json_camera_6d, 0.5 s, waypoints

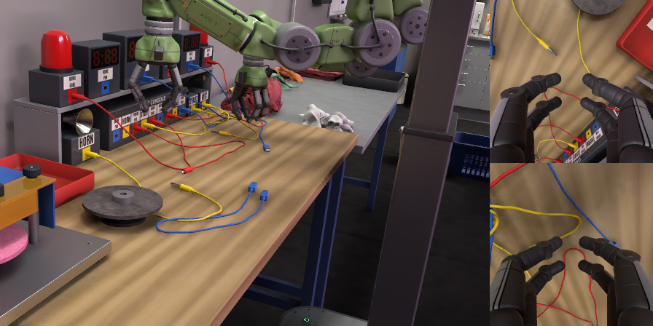R 10 -136 1606, -9 94 32, 79 26 -56, 21, tips 19 -19 146, 18 18 145, -18 17 146, -18 -18 146. L -193 -126 1190, -10 94 32, -99 -4 -17, 27, tips 19 22 147, 18 -21 146, -18 -21 146, -18 21 146. Base. Camera 461, 9 -94 -32
{"right": {"position": [0.010, -0.136, 1.606], "rotation": [0.611, -0.205, 0.765, 0.787, 0.264, -0.558], "gripper": 0.021, "thumb": [0.019, -0.019, 0.146], "index": [0.018, 0.018, 0.145], "middle": [-0.018, 0.017, 0.146], "ring": [-0.018, -0.018, 0.146]}, "left": {"position": [-0.193, -0.126, 1.190], "rotation": [0.143, 0.334, -0.932, -0.985, -0.043, -0.167], "gripper": 0.027, "thumb": [0.019, 0.022, 0.147], "index": [0.018, -0.021, 0.146], "middle": [-0.018, -0.021, 0.146], "ring": [-0.018, 0.021, 0.146]}, "base": [0.000, 0.000, 0.000]}

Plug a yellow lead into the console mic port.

{"right": {"position": [-0.022, -0.137, 1.625], "rotation": [0.983, 0.016, 0.182, 0.166, 0.335, -0.928], "gripper": 0.024, "thumb": [0.019, -0.020, 0.147], "index": [0.018, 0.020, 0.147], "middle": [-0.018, 0.019, 0.147], "ring": [-0.018, -0.020, 0.147]}, "left": {"position": [-0.193, -0.126, 1.190], "rotation": [0.143, 0.334, -0.932, -0.985, -0.042, -0.167], "gripper": 0.027, "thumb": [0.019, 0.022, 0.146], "index": [0.018, -0.022, 0.147], "middle": [-0.018, -0.021, 0.146], "ring": [-0.018, 0.021, 0.146]}, "base": [0.000, 0.000, 0.000]}
